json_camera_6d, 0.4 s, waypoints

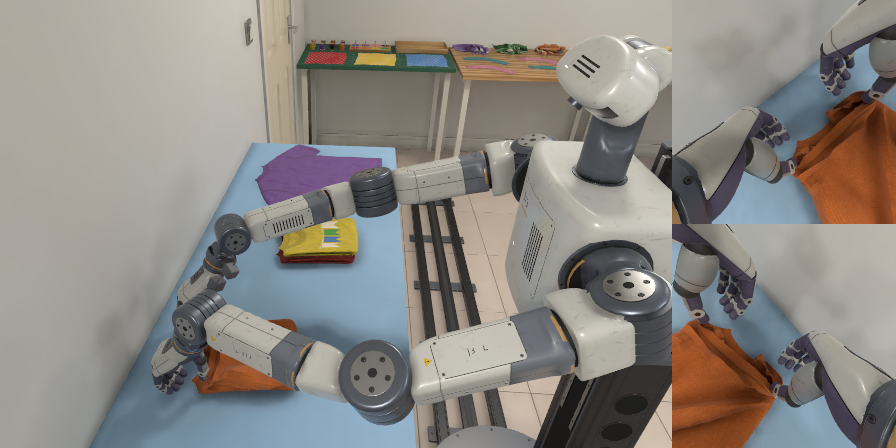R -292 223 1075, 11 88 47, -95 23 -20, 30, tips 15 25 124, 21 69 125, 4 69 125, -13 70 122, -28 72 109. L -286 299 957, 19 77 61, 97 -5 -24, 30, tips 15 -25 124, 21 -69 125, 4 -69 125, -13 -70 122, -28 -72 109. Base. Camera 816, 1 -84 -55
{"right": {"position": [-0.292, 0.223, 1.075], "rotation": [0.281, 0.421, -0.862, -0.953, 0.229, -0.198], "gripper": 0.030, "thumb": [0.015, 0.025, 0.124], "index": [0.021, 0.069, 0.125], "middle": [0.004, 0.069, 0.125], "ring": [-0.013, 0.070, 0.122], "little": [-0.028, 0.072, 0.109]}, "left": {"position": [-0.286, 0.299, 0.957], "rotation": [0.153, -0.637, 0.755, 0.970, -0.050, -0.239], "gripper": 0.030, "thumb": [0.015, -0.025, 0.124], "index": [0.021, -0.069, 0.125], "middle": [0.004, -0.069, 0.125], "ring": [-0.013, -0.070, 0.122], "little": [-0.028, -0.072, 0.109]}, "base": [0.000, 0.000, 0.000]}

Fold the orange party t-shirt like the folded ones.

{"right": {"position": [-0.304, 0.202, 1.061], "rotation": [0.287, 0.425, -0.859, -0.957, 0.165, -0.238], "gripper": 0.030, "thumb": [0.015, 0.025, 0.124], "index": [0.021, 0.069, 0.125], "middle": [0.004, 0.069, 0.125], "ring": [-0.013, 0.070, 0.122], "little": [-0.028, 0.071, 0.109]}, "left": {"position": [-0.299, 0.280, 0.943], "rotation": [0.162, -0.637, 0.753, 0.980, 0.018, -0.196], "gripper": 0.030, "thumb": [0.015, -0.025, 0.124], "index": [0.021, -0.069, 0.125], "middle": [0.004, -0.069, 0.125], "ring": [-0.013, -0.070, 0.122], "little": [-0.028, -0.071, 0.109]}, "base": [0.000, 0.000, 0.000]}
